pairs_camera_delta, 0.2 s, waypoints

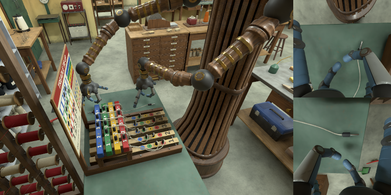R -384 30 1244, 4 74 67, -86 -31 40, 14, tips 0 -17 163, 146 0 157, 0 17 163, -146 0 157. L -8 -13 1295, 4 74 67, 86 32 -40, 15, tips 0 17 163, 146 0 158, 0 -17 163, -146 0 157. Base. Camera 853, -1 -77 -63

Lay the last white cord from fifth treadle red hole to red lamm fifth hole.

R: position x=+6 y=+8 z=-8 rotation rx=-1.0 ry=+6.8 rz=+5.9 grip=-1 thumb thumb_x=+0 thumb_y=+0 thumb_z=+0 index index_x=+0 index_y=+0 index_z=+0 middle middle_x=+0 middle_y=+0 middle_z=+0 ring ring_x=+0 ring_y=+0 ring_z=+0 | L: position x=+1 y=+8 z=-10 rotation rx=-1.0 ry=+6.8 rz=+5.9 grip=-1 thumb thumb_x=+0 thumb_y=+0 thumb_z=+0 index index_x=+0 index_y=+0 index_z=+0 middle middle_x=+0 middle_y=+0 middle_z=+0 ring ring_x=+0 ring_y=+0 ring_z=+0 | base forward=+0 left=+0 turn_left=+0.0
